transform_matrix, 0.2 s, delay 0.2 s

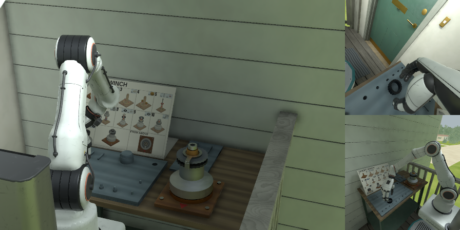R 495 250 75, -1 0 -100, -33 94 0, 70, tips 21 21 177, 33 112 178, 9 112 178, -14 57 94, -30 55 85. Base. Camera -803 -580 952, 86 29 -42, 32 -95 1
matrix: -0.943 -0.331 -0.009 0.495 -0.331 0.944 -0.005 0.250 0.010 -0.001 -1.000 0.075; gripper: 0.070; thumb: 0.021 0.021 0.177; index: 0.033 0.112 0.178; middle: 0.009 0.112 0.178; ring: -0.014 0.057 0.094; little: -0.030 0.055 0.085
base: 0.000 0.000 0.000

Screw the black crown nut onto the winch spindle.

matrix: -0.944 -0.331 0.002 0.486 -0.331 0.944 0.005 0.255 -0.004 0.004 -1.000 0.055
